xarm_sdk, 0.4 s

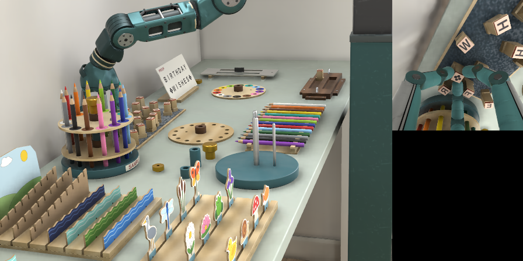R 509 251 42, 0 0 -100, -100 1 0, 16, tips 0 -15 151, 15 9 152, -14 8 152. Base. Camera -179 1640 515, 30 -90 -31, -95 -29 -6
arm.set_servo_cartesian([509.5, 251.3, 42.1, 179.8, 0.1, -90.5])
arm.set_gripper_position(95)
arm.move_thumb(0.0, -15.4, 151.3)
arm.move_index(15.3, 8.8, 152.1)
arm.move_middle(-14.3, 8.3, 152.3)
base.move(0.0, 0.0, 0.0)

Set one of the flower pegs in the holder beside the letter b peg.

arm.set_servo_cartesian([508.4, 250.4, 79.8, 179.8, 0.1, -90.5])
arm.set_gripper_position(10)
arm.move_thumb(0.0, -9.1, 148.4)
arm.move_index(4.1, 2.3, 146.7)
arm.move_middle(-3.2, 1.8, 146.9)
